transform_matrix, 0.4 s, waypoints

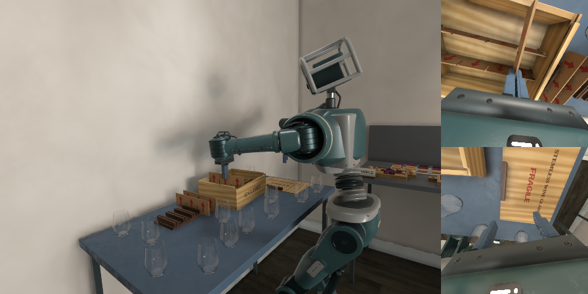R 339 -235 979, 1 1 -100, 34 -94 0, 76. L 514 113 934, 0 0 -100, -7 100 0, 2. Base. Camera -281 1076 1281, 64 -75 -15, -77 -64 -4
right matrix: 0.941 0.339 0.009 0.339 0.339 -0.941 0.005 -0.235 0.010 -0.002 -1.000 0.979; gripper: 0.076
left matrix: -0.998 -0.068 0.001 0.514 -0.068 0.998 0.003 0.113 -0.001 0.003 -1.000 0.934; gripper: 0.002
base: 0.000 0.000 0.000

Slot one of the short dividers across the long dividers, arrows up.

left matrix: -0.998 -0.068 0.001 0.514 -0.068 0.998 0.003 0.113 -0.001 0.003 -1.000 0.906; gripper: 0.000
